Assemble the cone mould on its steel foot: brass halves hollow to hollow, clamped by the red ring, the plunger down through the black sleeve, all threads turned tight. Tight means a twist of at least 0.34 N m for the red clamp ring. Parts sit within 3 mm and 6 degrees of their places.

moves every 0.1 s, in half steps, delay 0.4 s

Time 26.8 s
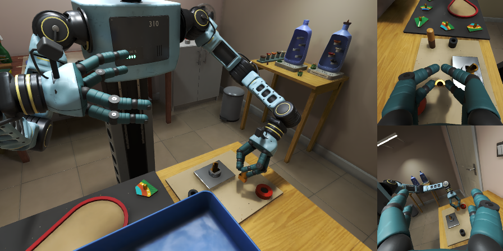C534 R476541343588507547542537417112t519434631i519566631m481566631r481434631e399587367 L550621373442568456439500579002t519509629i519491628m481483631r481517631e561576471

L476488515498454501500
L472488515498454501500
L467490516498454501500
L466492517498452501500
L466494517498452501500
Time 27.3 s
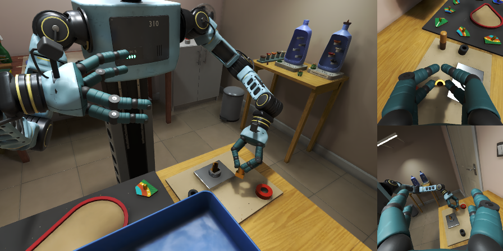C534 R476541343588507547542537417112t519434631i519566631m481566631r481434631e399587367 L548619375460568438416500554001t519509629i519491628m481483631r481517631e561575485

L467494516498452501500
L469494515498452501500
L470496514497452500500
L473498514499452498500
L475498513499450498500
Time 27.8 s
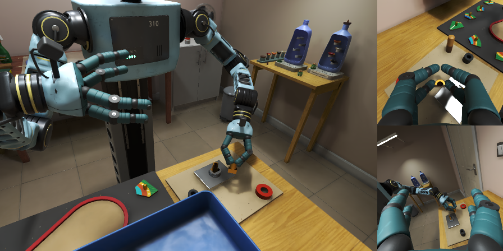C534 R476541343588507547542537417112t519434631i519566631m481566631r481434631e399587367 L542617378484567428402500522001t519509629i519491628m481483631r481517631e558576494

L476498512499450498500
L478500511499450498500e415552487
L481502508499452498500
L483502507499454498500
L486502505499458498500
